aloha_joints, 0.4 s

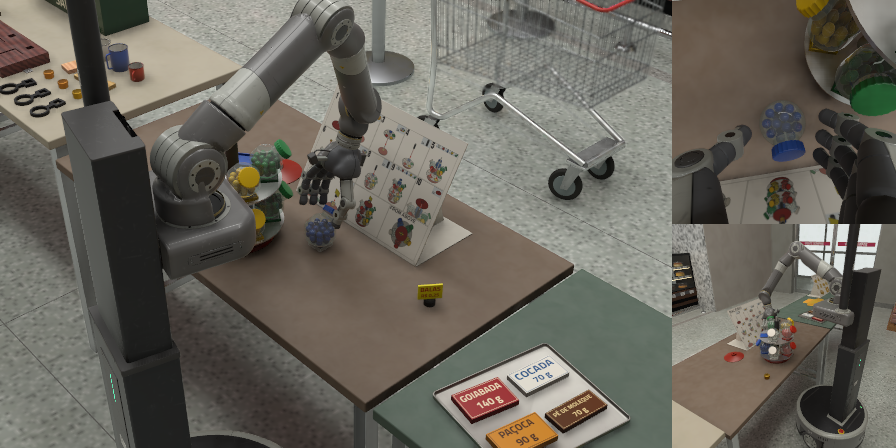R joints -8 53 20 101 -25 55 -76, 468 219 106, -34 1 -94, -5 100 2, 87, tips 0 -56 176, 30 54 178, 0 54 178, -30 54 178. Torso joints 892. Base. Camera -460 -1587 1493, 38 72 -58, 88 -47 -1
[-0.132, 0.923, 0.350, 1.758, -0.445, 0.965, -1.332, 0.57, 0.000, -0.056, 0.176, 0.030, 0.054, 0.178, 0.000, 0.054, 0.178, -0.030, 0.054, 0.178, 0.892, 0.000, 0.000, 0.000]

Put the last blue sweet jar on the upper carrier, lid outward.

[-0.149, 1.028, 0.327, 1.716, -0.446, 0.886, -1.299, 0.58, 0.000, -0.057, 0.176, 0.030, 0.054, 0.178, 0.000, 0.054, 0.178, -0.030, 0.055, 0.178, 0.892, 0.000, 0.000, 0.000]
